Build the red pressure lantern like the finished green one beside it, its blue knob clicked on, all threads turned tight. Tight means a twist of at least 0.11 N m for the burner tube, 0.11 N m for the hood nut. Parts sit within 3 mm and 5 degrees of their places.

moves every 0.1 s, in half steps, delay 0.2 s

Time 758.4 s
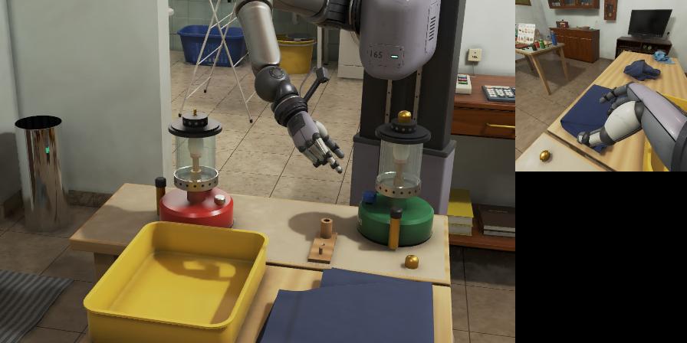C522 R542623574573568491488500401041t512503604i512575605m505537562r491534555e502559665

R581592503500484500500
R577592508500486500500
R571590511500490500500
R567588512500492500500
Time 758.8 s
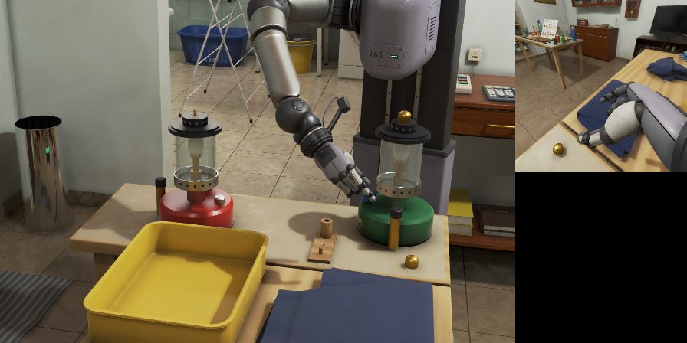C522 R558639573573568503504500400041t512503604i512575605m505537562r491534555e510573656

R560584514500494500500
R554580514
R547574516499498501500
R543570518
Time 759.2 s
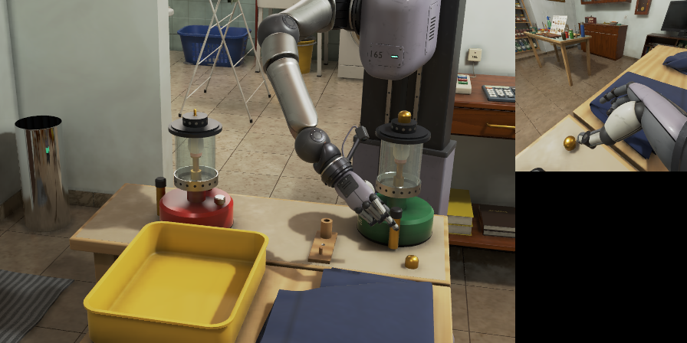C522 R568653575573568506508500400041t512503604i512575605m505537562r491534555e515585654

R538562518
R532554515
R523536510
R512520505500500500500
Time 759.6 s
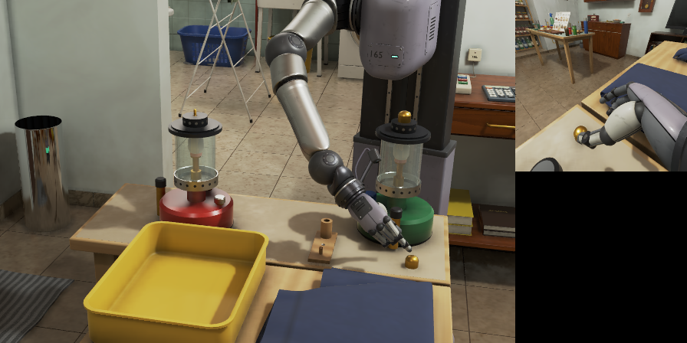C522 R575665577573568507509500400041t512503604i512575605m505537562r491534555e519594654

R506506503
hold
hold
hold
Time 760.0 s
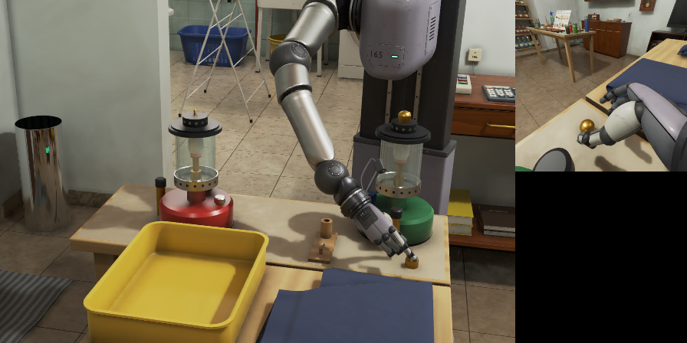C522 R577668578573568507509500400041t512503604i512575605m505537562r491534555e520596654

hold
hold
R500498503
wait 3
R506510503t500504500i500496500
R510522504t500512500i500488500
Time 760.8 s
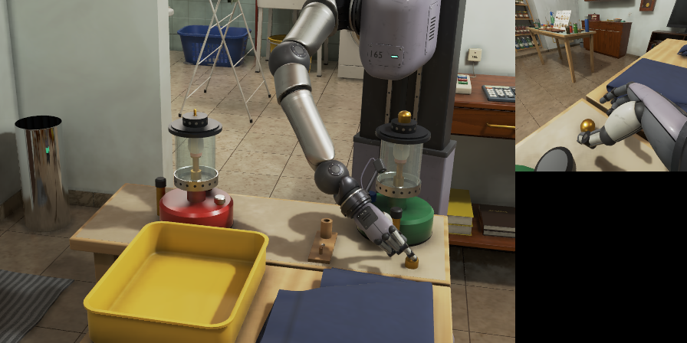C522 R577668578573568507509500400041t512503604i512575605m505537562r491534555e520596654

R513532506
R513536506t500501500i500499500
R513534506t501505500i501495500m500500499r500500499
R510530507t500502500i500498500m500500501r500500501
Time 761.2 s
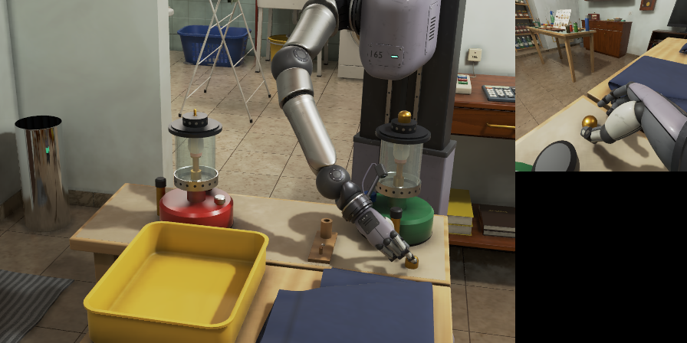C522 R578672579573568507509500400026t512512605i512565605m505537562r491534555e522599654

Rr500500501
Rt500502500i500496500m500500501r500500501
Rt500507499i501492499m500500498r500500498
Rt500501500i501500500m499500500r500500499
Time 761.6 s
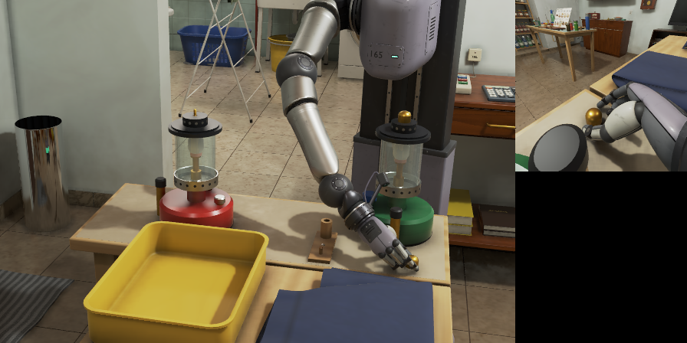C522 R579676580573568507509500400023t513514605i512563605m505537563r491534556e524603655

R501500501i500503500m500500501
Rm500500501r500500501
hold
hold
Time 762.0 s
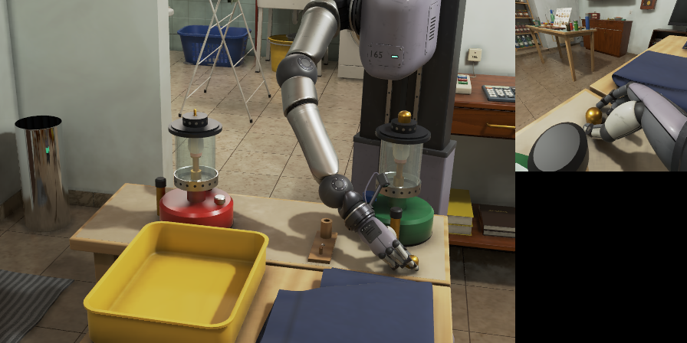C522 R579676580573568507509500400022t513516605i513563605m505537563r491534555e524603655

Rt500506500i500495500
hold
Rt500506500i500495500
Rt500505500i500495500
Rt500505500i500495500
